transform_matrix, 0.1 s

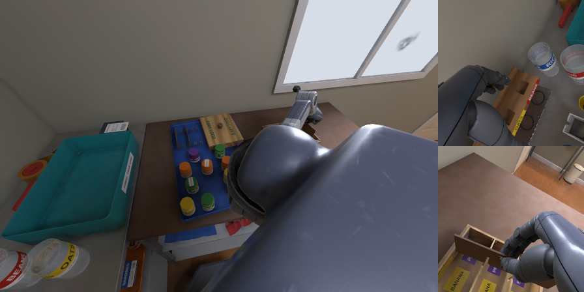R 75 -887 122, 16 -21 -96, -66 -75 6, 0, tips 15 41 124, 23 54 126, 6 54 125, -10 42 56, -22 42 51. L 429 354 347, 0 0 -100, -99 -15 0, 96, tips 15 12 123, 21 -106 124, 4 -106 125, -13 -107 122, -28 -104 102. Base. Head -56 47. Camera 76 -67 662, 38 -56 -73, -83 -56 0
right matrix: 0.737 -0.658 0.158 0.075 -0.625 -0.751 -0.211 -0.887 0.258 0.057 -0.965 0.122; gripper: 0.000; thumb: 0.015 0.041 0.124; index: 0.023 0.054 0.126; middle: 0.006 0.054 0.125; ring: -0.010 0.042 0.056; little: -0.022 0.042 0.051
left matrix: 0.146 -0.989 -0.001 0.429 -0.989 -0.146 0.001 0.354 -0.001 0.001 -1.000 0.347; gripper: 0.096; thumb: 0.015 0.012 0.123; index: 0.021 -0.106 0.124; middle: 0.004 -0.106 0.125; ring: -0.013 -0.107 0.122; little: -0.028 -0.104 0.102
base: 0.000 0.000 0.000
head: -0.975 0.824

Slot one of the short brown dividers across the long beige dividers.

right matrix: 0.737 -0.657 0.159 0.078 -0.624 -0.751 -0.215 -0.888 0.261 0.059 -0.964 0.113; thumb: 0.017 0.061 0.116; index: 0.022 0.045 0.122; middle: 0.005 0.045 0.120; ring: -0.011 0.042 0.057
left matrix: 0.146 -0.989 -0.001 0.429 -0.989 -0.146 -0.001 0.354 0.001 0.001 -1.000 0.347
